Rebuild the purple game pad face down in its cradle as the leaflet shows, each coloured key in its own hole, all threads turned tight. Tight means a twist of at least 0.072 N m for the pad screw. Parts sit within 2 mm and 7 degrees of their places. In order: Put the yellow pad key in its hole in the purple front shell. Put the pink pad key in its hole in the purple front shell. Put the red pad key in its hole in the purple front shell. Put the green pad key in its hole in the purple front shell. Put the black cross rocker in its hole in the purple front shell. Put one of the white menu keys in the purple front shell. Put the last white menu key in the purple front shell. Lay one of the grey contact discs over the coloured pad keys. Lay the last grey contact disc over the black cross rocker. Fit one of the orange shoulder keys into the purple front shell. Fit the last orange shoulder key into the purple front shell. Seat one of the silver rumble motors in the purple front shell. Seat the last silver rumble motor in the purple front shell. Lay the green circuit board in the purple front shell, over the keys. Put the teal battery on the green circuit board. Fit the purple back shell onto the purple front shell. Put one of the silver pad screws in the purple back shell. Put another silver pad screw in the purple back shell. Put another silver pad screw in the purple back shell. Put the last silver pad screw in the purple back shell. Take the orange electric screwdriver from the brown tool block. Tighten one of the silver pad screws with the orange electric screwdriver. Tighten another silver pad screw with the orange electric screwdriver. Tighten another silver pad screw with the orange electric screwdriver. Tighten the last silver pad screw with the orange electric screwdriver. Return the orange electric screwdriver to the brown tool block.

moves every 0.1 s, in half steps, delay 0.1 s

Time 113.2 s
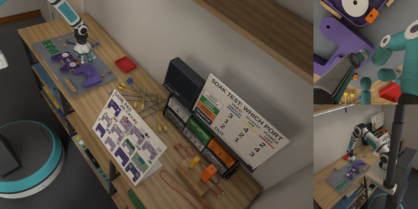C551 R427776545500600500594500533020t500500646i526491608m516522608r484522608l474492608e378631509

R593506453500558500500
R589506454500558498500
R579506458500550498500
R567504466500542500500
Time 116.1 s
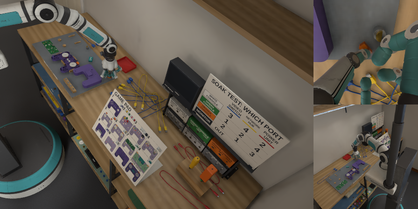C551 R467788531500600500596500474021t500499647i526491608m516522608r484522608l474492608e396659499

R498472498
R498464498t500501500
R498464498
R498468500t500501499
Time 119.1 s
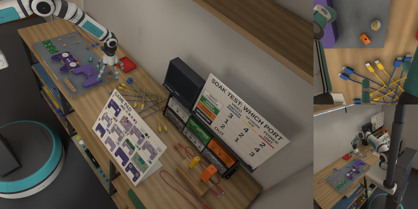C551 R467777531500600500596500474141t500424647i613463629m547564647r453564647l389464631e394651498

Rm494491500r506491500
Rt500504500m493491500r506491500
Rt500505500m493491500r506491500
Rt500506500m493491500r507491500
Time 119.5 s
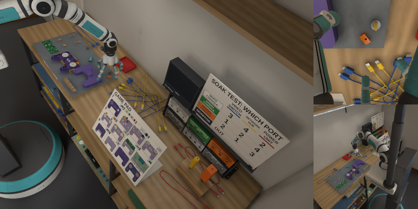C551 R467777531500600500596500474123t500429647i613463629m540555647r460555647l390464632e394651498

Rt500507500m493491500r507491500
Rt500508500m493491500r507491500
Rt500508500m493491500r507491500
Rt500508500m493490500r507491500
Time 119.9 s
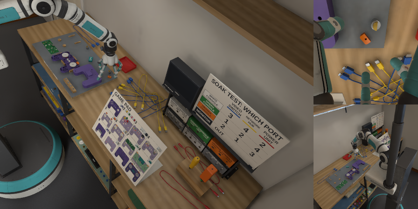C551 R467777531500600500596500474096t500439647i613463629m531543647r469543647l390464632e394651498

Rt500508500m493490497r507491497
Rt500508500m493490493r507490493
Rt500509499m493491489r507490489
Rt500510499m494491489r506491489
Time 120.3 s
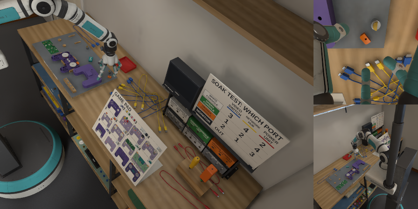C551 R467777531500600500596500474072t500447647i613463629m523532642r477532642l390464632e394651498

Rt500511495m494492492r506492492
Rt500512491r505493496
Rt500511489m498497499r502497499
Rt500510490m498497499r502497499
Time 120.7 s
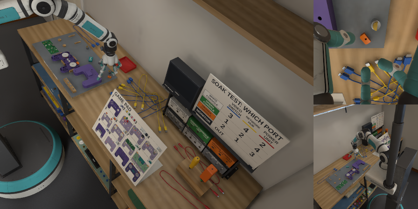C551 R467777531500600500596500474046t500464638i613463629m517523633r484522633l390464632e394651498

Rt500510495
Rt500504500i499500501m499499499l498499498
Rt500497503i497501503m499498499r502498499l500500499
Rt500496499i500500501m500499500r500499500l497499498
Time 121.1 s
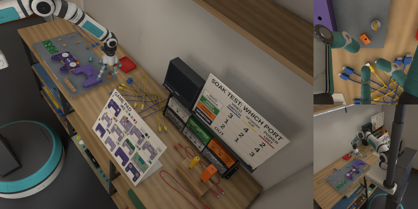C551 R467777531500600500596500474039t500470635i612463630m515521632r485521632l390464632e394651498

Rt500502498
Rm500501501
Rt500506498i498501502m499499500r501499500l500501500
R498500498t500502499i501500500m500500501r500501500l499500499
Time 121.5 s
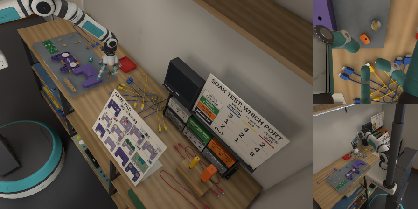C551 R467777531500600500596500474037t500472633i612463630m515521632r485520632l388464630e394651498

Rt500501499m500499500r501500500
R498500500t500501500r500501500
R498500500
hold
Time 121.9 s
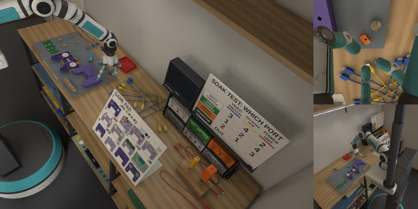C551 R467778531500600500596500474035t500474632i612464630m515520633r485520632l387464629e394651498

hold
R498500498
hold
R498500500
hold
R496500498
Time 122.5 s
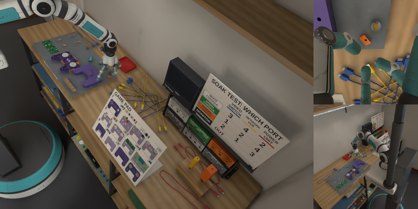C551 R467778531500600500596500474035t500474632i612464630m515520633r485521632l387464629e394652498

hold
R498500498
hold
R498500500
R498500500500498500500
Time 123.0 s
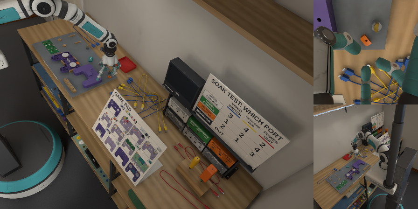C551 R467779531500600500596500474035t500474632i612464630m515520633r485521632l387464629e394652498

hold
hold
R498500498
hold
R498500500
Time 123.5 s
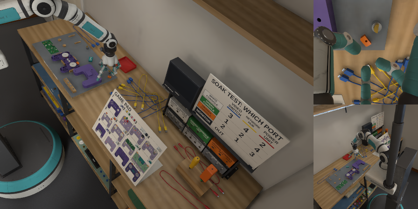C551 R466779531500600500597500475035t500474632i612464630m515520633r485521632l387464629e394652498

hold
hold
R498500498
hold
R498500498
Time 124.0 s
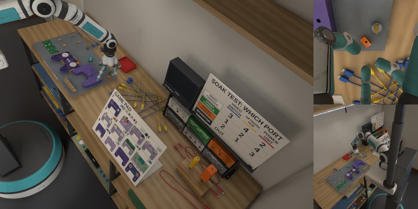C551 R466780531500600500597500475035t500474632i612464630m515520633r485521632l387464629e394652498

hold
R496500500
hold
hold
R498500498
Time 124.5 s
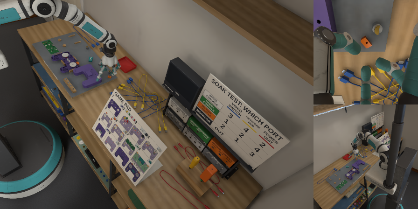C551 R466780531500600500597500475035t500474632i612464630m515520633r485521632l387464629e394652498

hold
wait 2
R498500500
hold
R498500500500498500500
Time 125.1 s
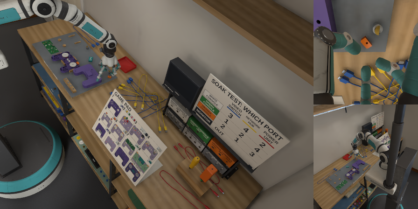C551 R466780531500600500597500475035t500474632i612464630m515520633r485521632l387464629e394653498

hold
hold
R498498498
R498502498
R498506498
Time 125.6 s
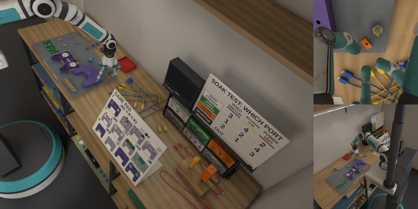C551 R466781531500600500597500475035t500474632i612464630m515520633r485521632l387464629e394653499

R498506498
R500502500
R500500500
R498500498
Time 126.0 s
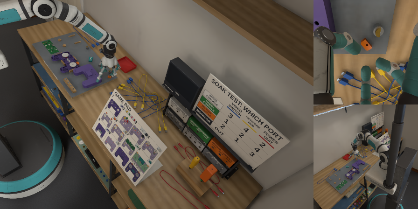C551 R466782531500600500597500475035t500474632i612464630m515520633r485521632l387464629e395654499

hold
hold
hold
R498510500
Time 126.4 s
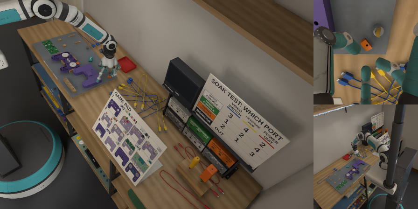C551 R466782531500600500597500475035t500474632i612464630m515520633r485521632l387464629e395654499

R498524500
R498534498502502498500
R500536498
R498530498500500500500
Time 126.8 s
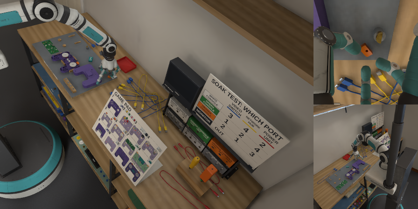C551 R466790531500600500597500474035t500474632i612464630m515520633r485521632l387464629e396660499

R500518500
hold
R498500498
Rt500501500m499499500r501499500
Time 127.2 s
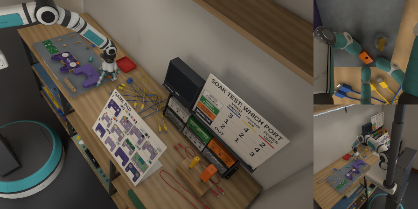C551 R466792531500600500597500475035t500474632i612464630m515520633r485521632l387464629e396662499

Rt500504500m497496500r503496500
hold
Rt500504500m497496500r503496500
Rt500504500m497496500r503496500
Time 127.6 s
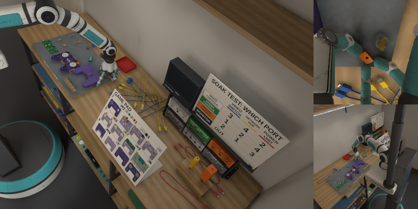C551 R466792531500600500597500475027t500478632i612464630m513517633r488517632l387464629e396662499

Rt500504500m497496500r503496500
Rt500504501m497496500r503496500
Rt500500499m499499499r500499499
Rt500502497i498500501m498498497r501498497l503501503
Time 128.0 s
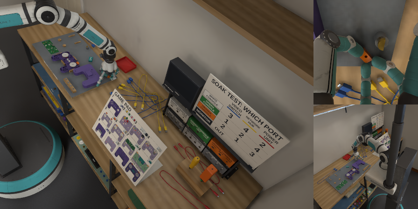C551 R466792531500600500597500475021t500481633i612464630m511514634r490515633l387464629e396662499

Rt500502497i496501504l505501504
Rt500503499i495502504m498498499r502498499l506502505
Ri497501503l506502505
Ri497501502l505502504
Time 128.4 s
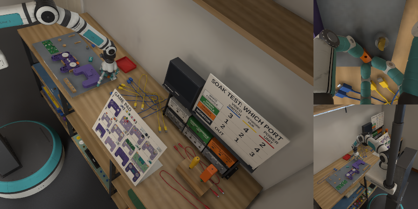C551 R466792531500600500597500475021t500481632i606465635m511514633r489515632l393465634e396662499

Ri495502503l505502504
Ri496501503m498498498l506502504
R498498498t500503498i495502503l505501504
R498486500i495501503l505501503
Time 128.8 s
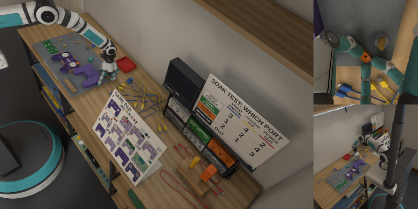C551 R466792531500600500597500475021t500481632i602467638m511514633r490515633l399467639e396662499

R496472500500498500500
R486452506500482500500
R472442515500462500500
R449450529500444500500
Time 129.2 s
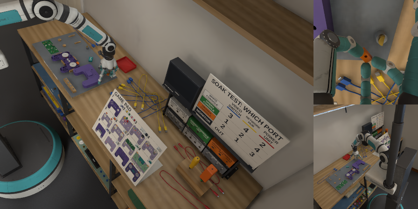C551 R464785532500600500599500485021t500481632i598468640m511514633r490515633l403468640e395656499

R429466538500430500500
R421482544500424500500
R419492546500424502500
R419498546500424502500
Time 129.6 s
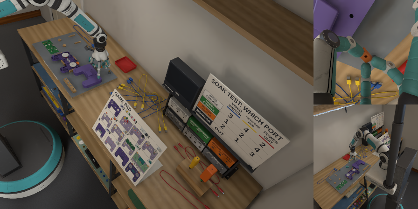C551 R446779543500600500590500544021t500481632i598468640m511514633r490515633l403468640e386641506

R419498546500424500500
R419498544500424500500
R419498544500424502500
R419498544500424502500
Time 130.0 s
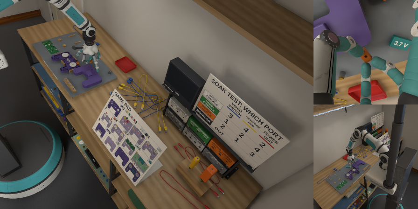C551 R428778553500600500549500587021t500481632i598468640m511514633r490515633l403468640e378636513

R419498546500424500500
R419498546500426500500
R419498544502426502500
R421500542500424502500
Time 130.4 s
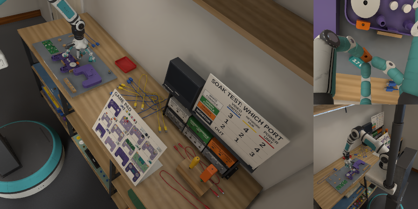C551 R410779564500600500493500600021t500481632i598468640m511514633r490515633l403468640e370633520

R423502542500426500500
R433504538502436500500
R445506528502448502500
R459508519500462502500
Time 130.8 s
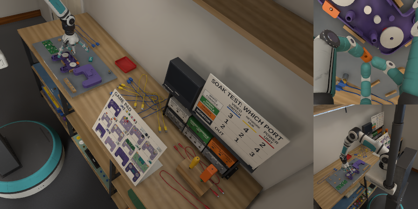C551 R396780572500600500449500586021t500481632i598468640m511514633r490515633l403468640e363632525

R474508511500476500500
R488506506500488500500
R496506500
R500506498
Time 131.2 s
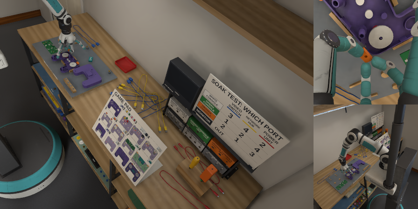C551 R391782575500600499436500577021t500481632i598468640m511514633r490515633l403468640e360634528

R500504496m499498499r501497498
hold
hold
hold
